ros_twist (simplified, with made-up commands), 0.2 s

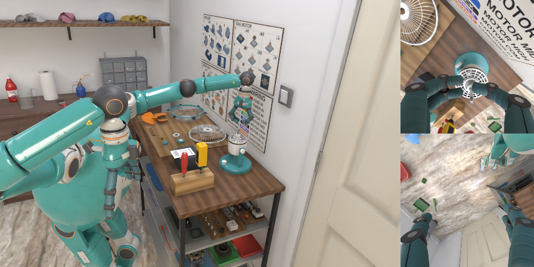R 298 -380 380, 2 0 -100, 0 100 0, 126, tips 0 -75 146, 12 74 147, -12 74 147. L 576 438 235, -5 3 -100, 95 -31 -6, 13, tips 0 16 129, 12 -15 131, -12 -14 131. Base. Camera 557 -901 821, -12 89 -44, 99 15 3

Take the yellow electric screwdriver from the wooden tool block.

right_twist: {linear: {x: 0.000, y: 0.000, z: 0.000}, angular: {x: 0.00, y: 0.00, z: 0.00}}
right_gripper: {position: 0.126}
right_thumb: {thumb_x: 0.000, thumb_y: 0.000, thumb_z: 0.000}
right_index: {index_x: 0.000, index_y: 0.000, index_z: 0.000}
right_middle: {middle_x: 0.000, middle_y: 0.000, middle_z: 0.000}
left_twist: {linear: {x: -0.001, y: -0.002, z: 0.014}, angular: {x: 0.00, y: 0.00, z: 0.00}}
left_gripper: {position: 0.013}
left_thumb: {thumb_x: 0.000, thumb_y: 0.000, thumb_z: 0.000}
left_index: {index_x: 0.000, index_y: 0.000, index_z: 0.000}
left_middle: {middle_x: 0.000, middle_y: 0.000, middle_z: 0.000}
cmd_vel: {linear: {x: 0.000, y: 0.000}, angular: {z: 0.00}}
